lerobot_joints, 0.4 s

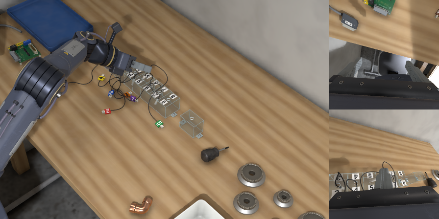R joints -6 46 10 77 -95 59 68, 702 -249 107, 65 -54 -53, -32 -83 45, 0. L joints -28 12 -13 97 -17 77 20, 409 180 150, 0 0 -100, 0 -100 0, 110. Torso joints 372. Camera -227 -1017 1191, 55 41 -72, 61 -79 2
{"right_j1.pos": -5.6, "right_j2.pos": 45.6, "right_j3.pos": 10.5, "right_j4.pos": 76.6, "right_j5.pos": -95.3, "right_j6.pos": 58.7, "right_j7.pos": 68.0, "right_grip.pos": 0, "left_j1.pos": -27.6, "left_j2.pos": 11.9, "left_j3.pos": -12.5, "left_j4.pos": 97.4, "left_j5.pos": -17.3, "left_j6.pos": 77.0, "left_j7.pos": 20.1, "left_grip.pos": 100, "t1.pos": 371.8}

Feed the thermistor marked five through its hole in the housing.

{"right_j1.pos": -5.9, "right_j2.pos": 46.2, "right_j3.pos": 10.3, "right_j4.pos": 76.4, "right_j5.pos": -95.5, "right_j6.pos": 58.8, "right_j7.pos": 68.4, "right_grip.pos": 1, "left_j1.pos": -27.6, "left_j2.pos": 11.9, "left_j3.pos": -12.5, "left_j4.pos": 97.4, "left_j5.pos": -17.3, "left_j6.pos": 77.0, "left_j7.pos": 20.0, "left_grip.pos": 100, "t1.pos": 371.7}
